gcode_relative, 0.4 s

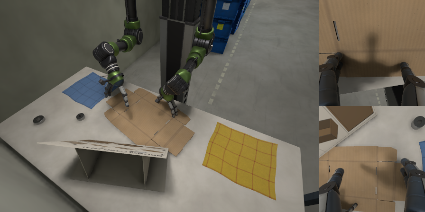R 504 -19 139, 31 8 -95, -2 -100 -9, 126, tips 0 -75 145, 12 73 147, -12 74 146. L 323 175 16, 1 0 -100, -24 -97 0, 126, tips 0 75 145, 12 -74 146, -12 -75 147. Base. Camera 818 469 693, -54 -37 -76, -55 83 -2

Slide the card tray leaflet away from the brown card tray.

T2 G91 G1 X0.0 Y0.0 Z0.0 A0.0 B0.0 C0.0 S117.4
